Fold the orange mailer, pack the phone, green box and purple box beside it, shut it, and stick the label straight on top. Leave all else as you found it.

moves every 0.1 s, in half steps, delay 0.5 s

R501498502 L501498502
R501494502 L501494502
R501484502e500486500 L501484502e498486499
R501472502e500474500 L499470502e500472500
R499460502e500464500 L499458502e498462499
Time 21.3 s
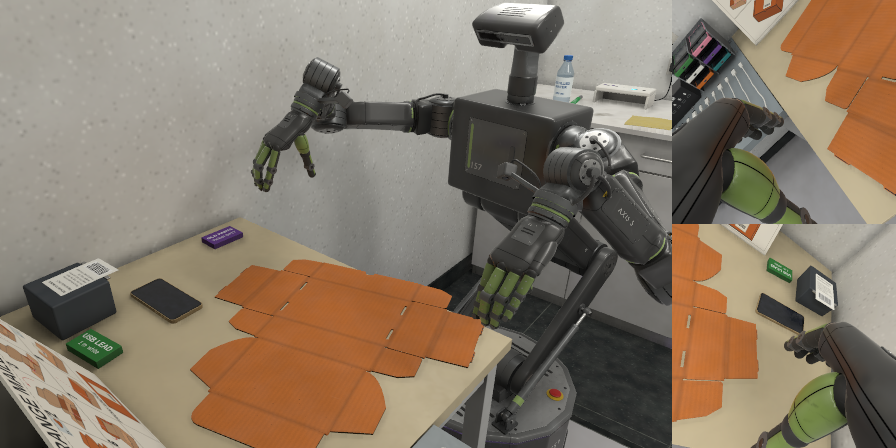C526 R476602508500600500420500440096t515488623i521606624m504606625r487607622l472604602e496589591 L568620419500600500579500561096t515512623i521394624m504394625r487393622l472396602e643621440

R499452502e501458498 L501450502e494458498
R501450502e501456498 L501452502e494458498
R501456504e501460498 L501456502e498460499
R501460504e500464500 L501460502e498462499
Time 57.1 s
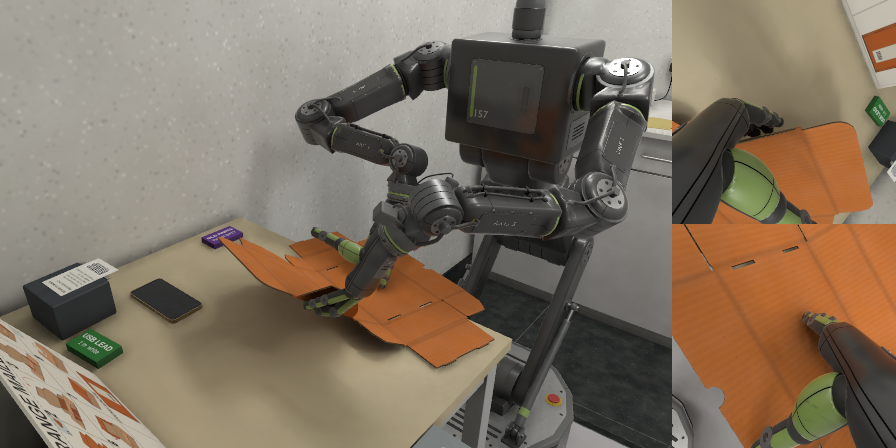C526 R534648497511597521448524418096t514492624i522641601m504655600r483637605l461625583e490587564 L494608431418521553511415551096t515512623i521394624m504393625r487390621l471394601e607591444

Rm505487513r502488508 L550460560500512494500r500498499
Rm503487513r501490507 L551470562501512490500r500495499l500508504
Rm501487513r500491507 L554484561502510486500l500507504
Rm500487513r499488508 L556496559505506483500
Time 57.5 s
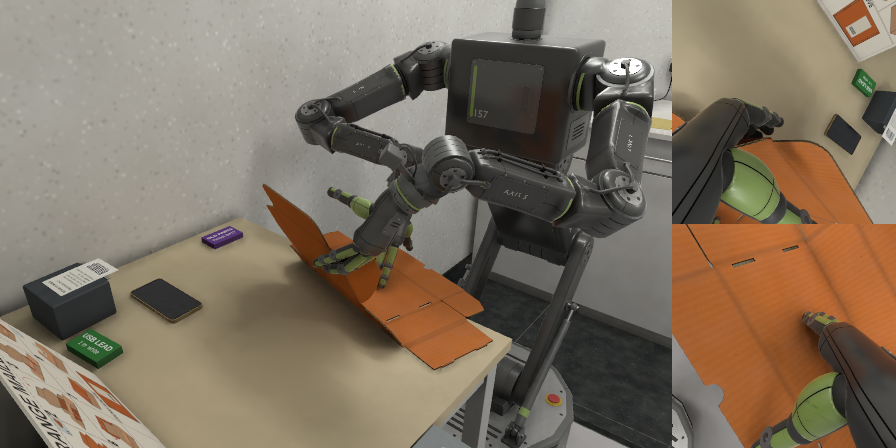C526 R534648497512597521448524418096t514492624i522641601m506655601r485637606l461625583e490587564 L502593443426526562519420556096t515512623i521394624m504395625r488399623l472393600e612588440

Rm500487513r499488509 L555514555504504478500r500499500l500506503
Rr500487509 L548528551505502476500l500505502
Rm503487513r502486510 L534546541505498474500
Rm505487513r504486510 L519558528504494472500l499501500e495504503
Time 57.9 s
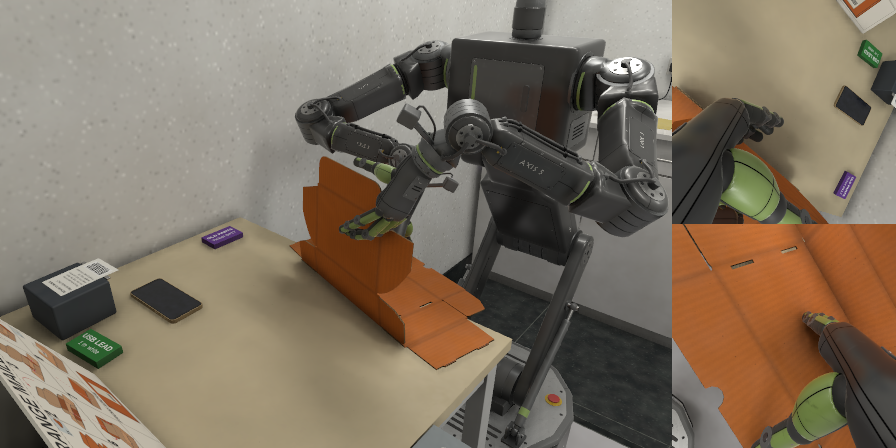C526 R534648497512597521448524418096t514492624i522641601m505654601r484637606l461625583e490587564 L513588454433531567517419555096t515512623i521394624m504394625r488395622l473400604e617587437

Rm507487513r506486510 L503568513502492471500l499499500
Rm509487513r507486510 L488572499500490471500l499498499
Rm509487513r508486509 L478574490500488469500l499497499
Rm508487512 L473574484502486471500
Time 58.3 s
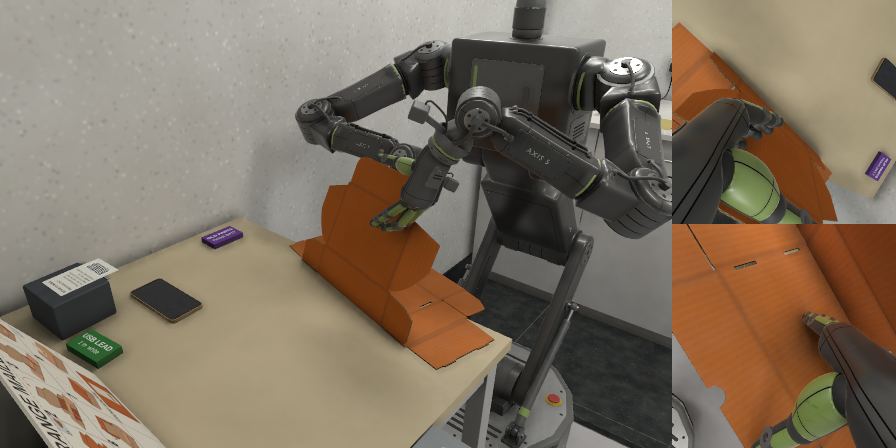C526 R534648497512597521449524417096t514492624i522641601m502654601r482636606l461625583e490587564 L523594465439540568503415553096t515512623i521394624m504394625r488394622l474406607e620588437

Rm507489511r506486509 L470574479501484473500l498496499
Rm505491509r504487509 L472572475503484474500l497495498
Rm502490510r502488509 L483556485503490482500l496495498
Rm500491509r501489508 L501538498500496494500l495495498
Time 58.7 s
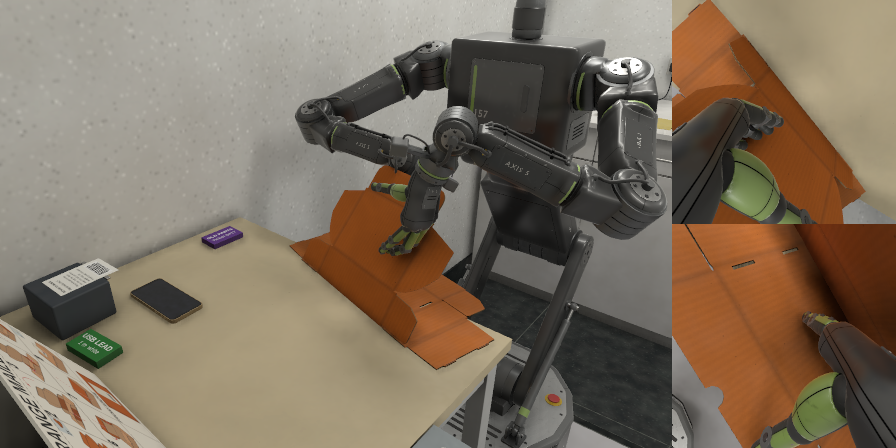C526 R534648497511597521449524418096t514492624i522641601m505654602r485636606l461625583e490587564 L521611465445553564480417551096t515512623i521394624m504394625r488394622l475407607e613588440

Rm498492509r499489508 L508528502r499499499l494493498
Rm497491509r499488509 L507530504
Rr499488509 L507536506r500494498l493491497
Rm500493508r501487510 L507540506
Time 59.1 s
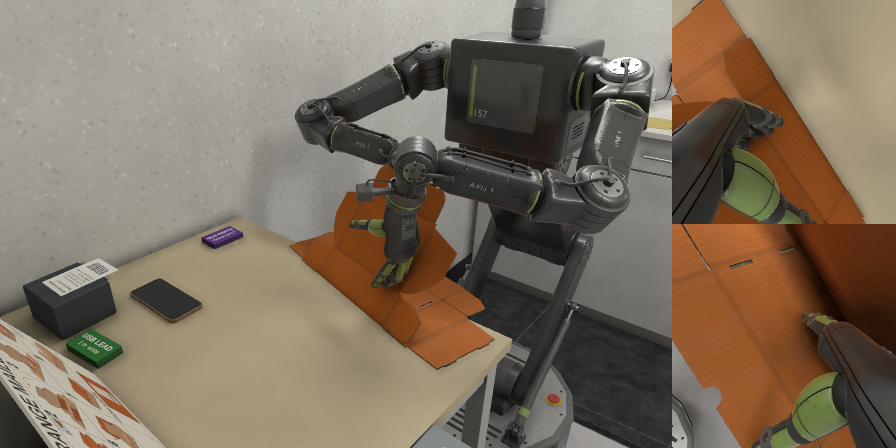C526 R534648497512597521448524418096t514492624i522641601m507654602r486636606l461625583e490587564 L515625461449561561460421547096t515512623i521394624m504394625r488394622l477407607e604589445

Rm503490511r503486510 L504536507l491490497
Rm506488513r506486510 Ll490489496
Rm508488512r508486510 Lr498487498l490489496
Rm509489511r509486510 Lr498485497l490489496
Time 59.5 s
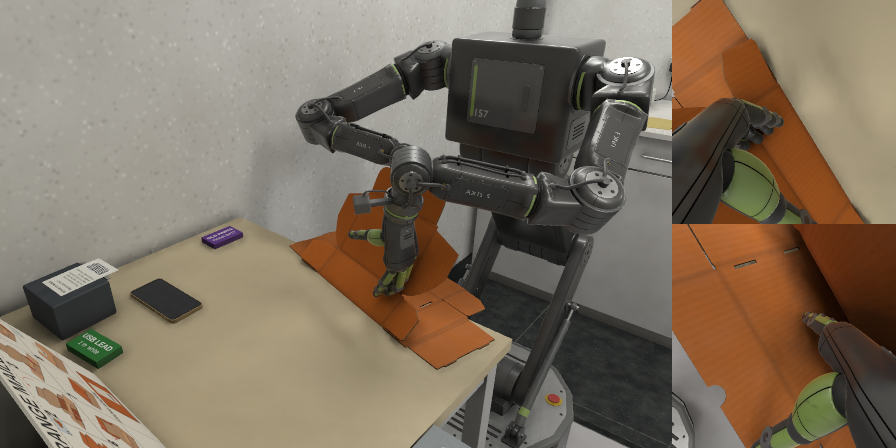C526 R535648497512597521449524417096t514492624i522641601m502655600r482637605l461625583e490587564 L516628461450563559459422548096t515512623i521394624m504394625r487401622l478409607e604590445

Rm509489511 Lr497483496l489489496
Rm507488512r507486509 L510524507r496482496
Rm505488512r505486509 L511528505r496481495l489490496
Rm502488512r503486509 L511530505r496479494
